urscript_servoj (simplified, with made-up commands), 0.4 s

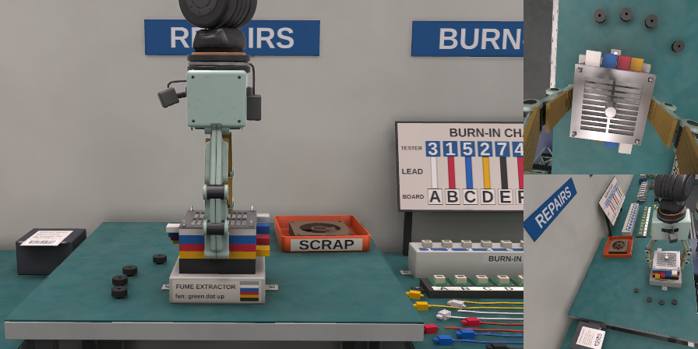R joints 27 46 109 0 25 -28, 685 -337 85, 0 0 -100, 1 -100 0, 118. Torso joints 163. Base. Camera 613 602 334, 1 -99 -17, -100 -1 0
servoj([0.4747, 0.7948, 1.9074, -0.0003, 0.4382, -0.4866])
rq_move(84)
set_torso([0.163])
set_base([0.000, 0.000, 0.0000])

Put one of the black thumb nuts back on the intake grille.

servoj([0.4748, 0.7533, 1.9028, 0.0002, 0.4847, -0.4872])
set_base([0.000, 0.000, 0.0001])
